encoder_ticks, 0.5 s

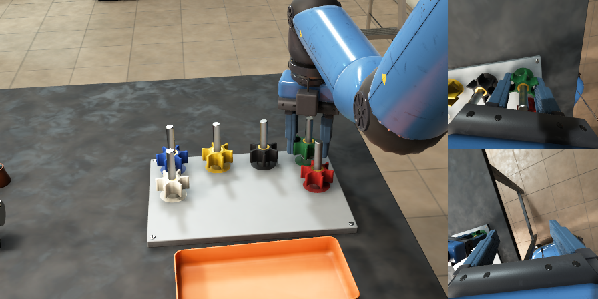R joints -20 22 100 0 -102 -144, 583 -37 171, 32 11 -94, -25 -95 -20, 94. L joints -2 31 65 0 -95 155, 615 192 41, 0 0 -100, -45 -89 0, 44. Torso joints 703. Camera -226 497 571, 84 -16 -52, -21 -98 -3
1825,2296,3189,2047,886,411,94,2020,2395,2783,2049,965,3817,44,703

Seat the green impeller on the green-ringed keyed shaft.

1825,2297,3187,2048,887,411,94,2020,2398,2760,2049,985,3817,34,703
